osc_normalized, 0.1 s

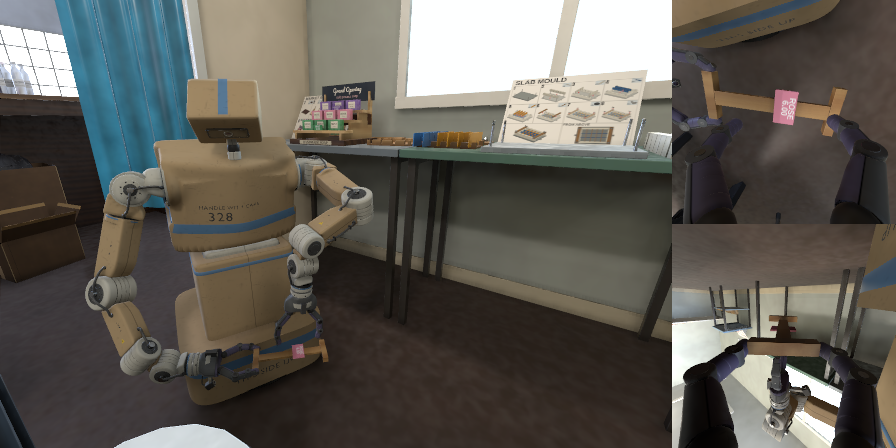R 372 -56 244, 30 95 -10, -95 30 0, 73, tips 0 -46 146, 0 44 146. L 414 68 303, -3 -9 -100, 16 98 -10, 100, tips 0 59 146, 0 -58 147. Base. Camera 1104 -188 897, -83 46 -32, 49 87 -1

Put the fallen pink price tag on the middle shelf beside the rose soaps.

[0.000, 0.000, 0.000, 0.000, 0.000, 0.000, 0.07, 0.000, 0.000, 0.000, 0.000, 0.000, 0.000, -0.001, 0.011, -0.001, -0.042, 0.038, 0.101, -0.38, 0.000, -0.012, 0.000, 0.000, 0.021, 0.000, 0.000, 0.000, 0.000]
